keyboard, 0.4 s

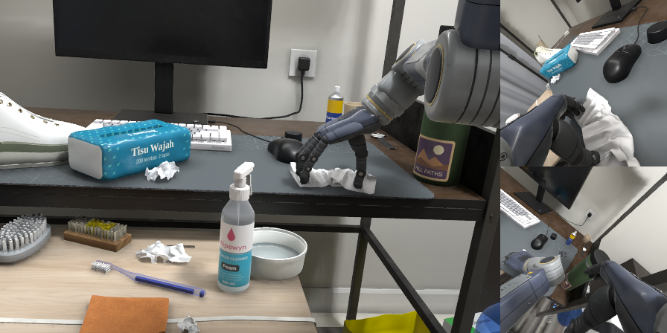R 358 -13 743, 0 100 0, -8 0 100, 96, tips 15 -12 123, 21 106 124, 4 106 125, -13 107 122, -28 104 102. L 164 265 815, -1 100 0, 98 1 -18, 78, tips 15 -1 124, 21 -93 126, 4 -93 125, -13 -94 122, -28 -95 107. Camera 1029, 2 30 95, 100 -7 0

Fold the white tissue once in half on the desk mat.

L> d3 w2 q4 z18 thumb 1 12 -3 index 0 -9 -1 middle -1 -13 0 ring 0 -9 0 little 0 -7 -4
